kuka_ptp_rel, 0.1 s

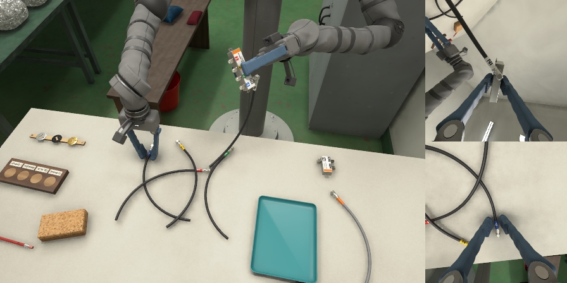R joints 64 17 -46 38 79 -103 -135, 723 -289 15, 9 0 -100, -3 -100 0, 18. L joints 41 30 -57 111 -15 -31 34, 635 -26 280, 79 -60 13, 38 64 67, 16. Camera 1228 13 753, -61 -13 -78, -16 99 -4

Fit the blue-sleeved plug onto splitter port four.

R: GRIP(8.7)
L: GRIP(0.2)
